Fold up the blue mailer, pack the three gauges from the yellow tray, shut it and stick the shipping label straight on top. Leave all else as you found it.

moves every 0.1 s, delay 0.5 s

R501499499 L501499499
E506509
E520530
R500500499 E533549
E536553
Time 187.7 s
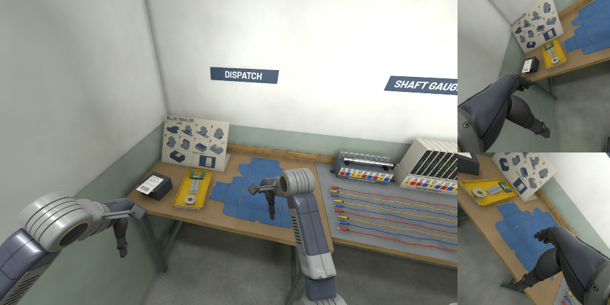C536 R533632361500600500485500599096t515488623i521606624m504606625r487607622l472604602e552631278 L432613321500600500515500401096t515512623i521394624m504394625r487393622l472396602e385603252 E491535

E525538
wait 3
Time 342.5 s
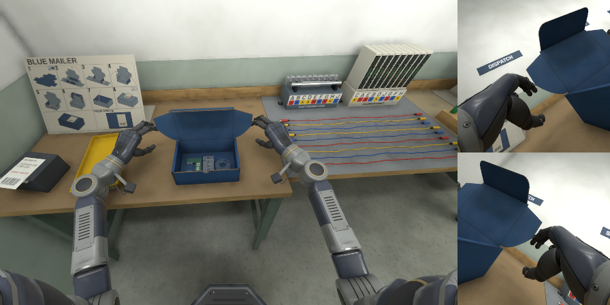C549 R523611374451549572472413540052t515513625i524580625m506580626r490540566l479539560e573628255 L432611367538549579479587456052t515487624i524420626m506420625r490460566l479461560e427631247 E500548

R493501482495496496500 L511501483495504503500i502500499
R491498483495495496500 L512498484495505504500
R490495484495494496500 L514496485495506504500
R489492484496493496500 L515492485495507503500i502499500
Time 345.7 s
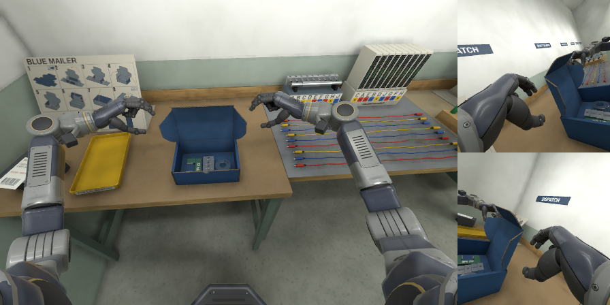C549 R524593373428567518446430546052t515513625i523581626m506580626r490540566l479539560e591604284 L432593367570566528454571446052t515487624i524419625m506420625r490460566l479461560e400608273 E500548

R465494508500501500500e489494515 L534493513
R468494506e488495513 L532495512
R473495500e491498509 L528496505
R478498495e494501504 L524497498
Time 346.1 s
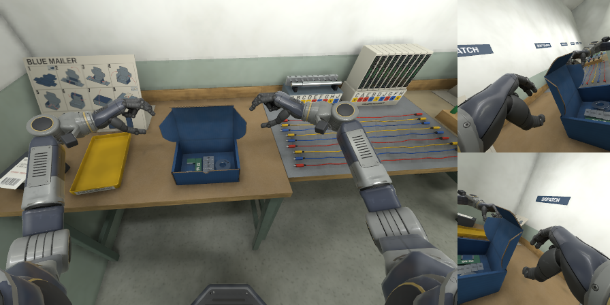C549 R521592374428567518446429546052t515513625i523581626m506580626r490540566l479539560e590604285 L434593368570566528454571446052t515487624i524419625m506420625r490460566l479461560e400607273 E500548

R481499492e495502501 L521498495
R483499489e496503499 L519499493501501500500
R489501484501500500500e500507493 L514501487
R495504479e504511487 L509503480501500500500
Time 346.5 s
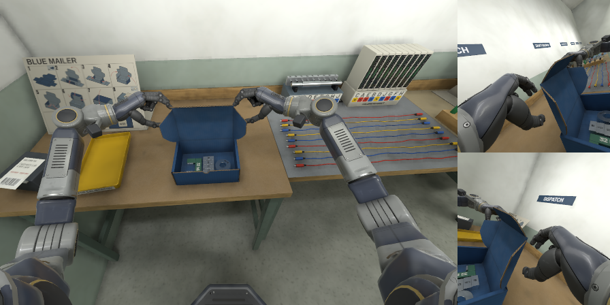C549 R509590377428567518447430547052t515513625i523581626m506580626r490540566l479539560e587602289 L447591373569566527454571446052t515487624i524419625m506420625r490460566l479461560e402607277 E500548

R499506476502500501500t503502500e504514484 L505505476502500500500t503498500
R499507475503499501500 L505507476502500500500t504497501
R499509476504499501500t505503500 L504508476504500500500t505497501
R500510476505500501500t506503500 L504510477505501499500t506497501
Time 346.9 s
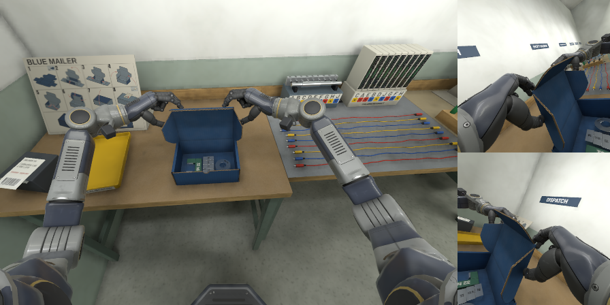C549 R501590374428567519447429547054t513512625i523581626m506580626r490540566l479539560e585602290 L455591371570566528453571447054t513488624i524419625m506420625r490460566l479461560e404609277 E500548

R500512477506500501500t507503500 L504512477506501499500t507497500
R500513478506499501500t507503500 L504513477506501500500t507497500
R500515478506499500500t507503500 L503514479506501500500t508497500
R500516479506499500500t507503500e492516475 L503516480507501500500
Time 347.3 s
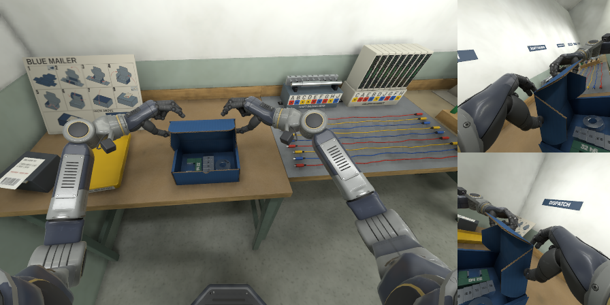C549 R501592365428566521447428544054t511512624i523581626m506580626r490540566l479539560e587608283 L456593362569566530453572449054t511488624i524419625m506420625r490460566l479461560e406615269 E500548

R500516480507499501500t507502500e490516475 L503517481507500500500t507498500
R500515482506500501500t507502500e488515476 L503516482506500500500t507498500
R499510488503500501500 L503510488504501500500
R498504494 L502504495
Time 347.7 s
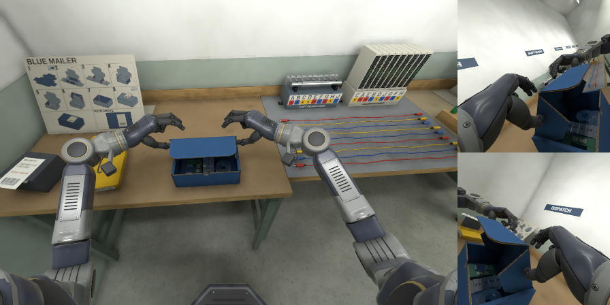C549 R502598356427563527448423537052t513513624i523581626m506580626r490540566l479539560e585616273 L457598353569563536453577456052t513487624i524419625m506420625r490460566l479461560e412622260 E500548

Lt506499501
R498501498500499500500t506502501
hold
Lt505499500
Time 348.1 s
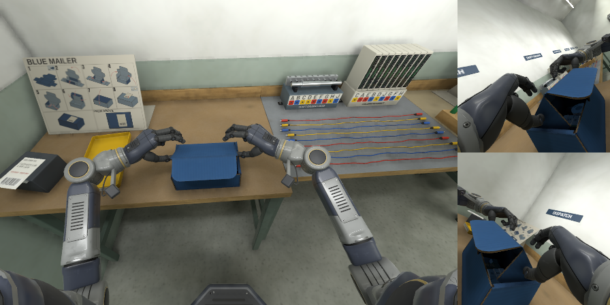C549 R502604350427560533448420530052t515514624i523581626m506580626r490540566l479539560e581623262 L457604347569559542453580464051t515486624i524419625m506420625r490460566l479461560e420628251 E500548

L502500498t504499500
R504494498t504502500 L500501496499500500500
R517481500499500501500 L497502492498500500500t504499500
R523471498497504497500t503502500 L495503490
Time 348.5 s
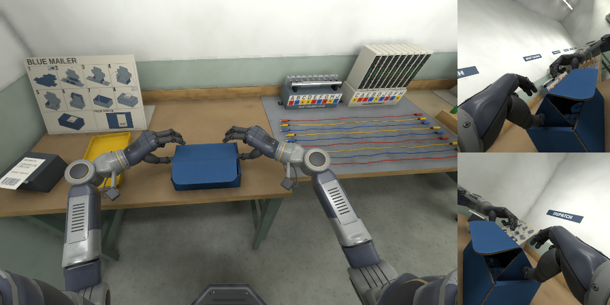C549 R502605350427560533448420529052t516513624i523581626m506580626r490540566l479539560e580624261 L457605347569559542452581465052t516486625i524419625m506420625r490460566l479461560e421628251 E500548

R518471491495511490500t499500500 L497503490t501500500
R510474484494517485500t496499500 L499503491501500500500
R504477481494520484500 L499501493t499500500i500502500
R500480481494521484500t497499500 Lt498501500i501503500
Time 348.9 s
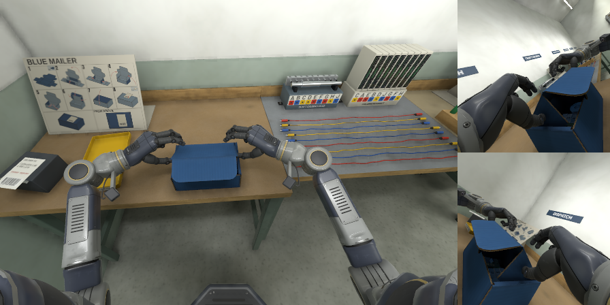C549 R504603349427560533448420529051t518514625i523581626m506580626r490540566l479539560e581624261 L457605346569560542452580464052t518486625i524419625m506420625r490460566l479461560e421628250 E500548

R498482482494521483500 Lt497501500
R496481481493523482500 Lt497501500i501504500
R494480480493525481500
R478485484495520486500 Li500504500
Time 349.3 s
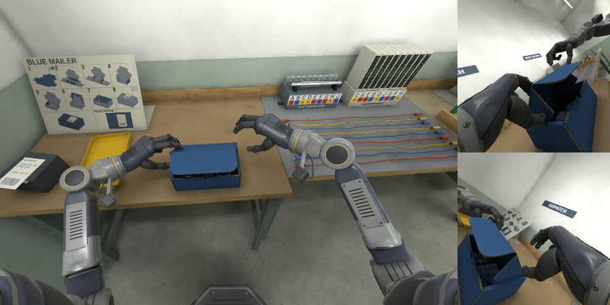C549 R511591345445573540442432545051t517514625i523581626m506580626r490540566l479539560e591617263 L456607342568560542452580464052t519486625i523418625m506420625r490460566l479461560e424630248 E500548

R457494489498512492500
R448505493498505496500e448475540 Li500504500
R450512497497501498500e456486524
R457519501495500499500
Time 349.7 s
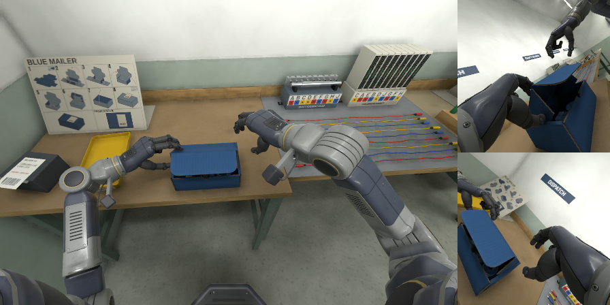C549 R511584337481587544445453569051t515514625i523581626m506580626r490540566l479539560e594605279 L456607342568560542452580464053t516487625i524418625m506420625r490460566l479461560e424630247 E500548

R464525503493500500500 L501499499
R478519502495500500500
R493507500 Li499504499
hold
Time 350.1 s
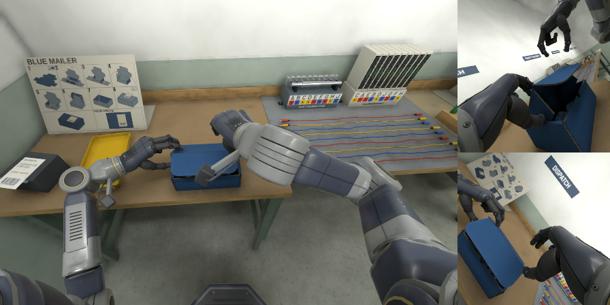C549 R494583333497591542452462579052t515514625i523581626m506580626r490540566l479539560e576587305 L456607342569560542452580464053t515487625i524419626m506420625r490460566l479461560e425630247 E500548

hold
Li500504500
hold
R500499498
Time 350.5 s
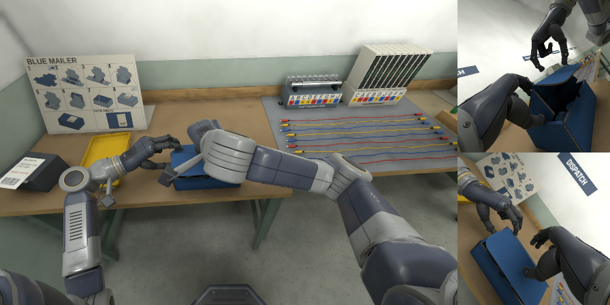C549 R481591334499594535452468582052t515514625i523581626m506580626r490540566l479539560e563588308 L456606342569560542452580464052t515487625i524419626m506420625r490460566l479461560e425630247 E500548

R500498498
R501498498
hold
Li500503500
hold
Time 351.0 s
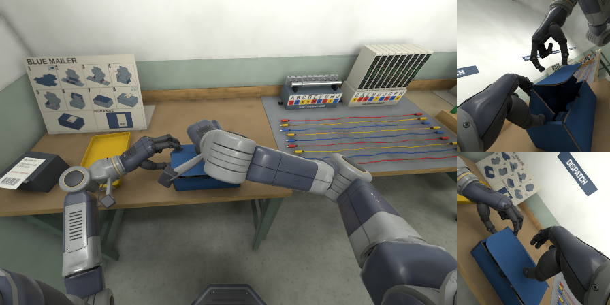C549 R481591334498594535452468582052t515514625i523581626m506580626r490540566l479539560e563588308 L456606342569560542452580464052t515487625i524420625m506420625r490460566l479461560e424630247 E500548

R500503500499500500500
R500509502498500500500
R501513503497500500500
R501514504497500500500
R500513505
R500513507499500500500e506503497
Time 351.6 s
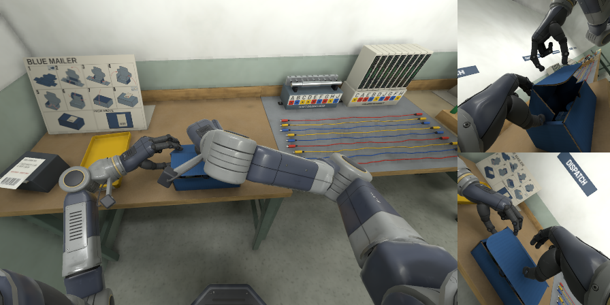C549 R481591334498594535452468582052t515514625i523581626m506580626r490540566l479539560e563588308 L456606342569560542452580464052t515487625i524420625m506420625r490460566l479461560e424630247 E500548

R500512509
R500510511 Li500501500
R501509508502500501500 L495494500i500498500
R501508502506500501500 L484483502500499500500
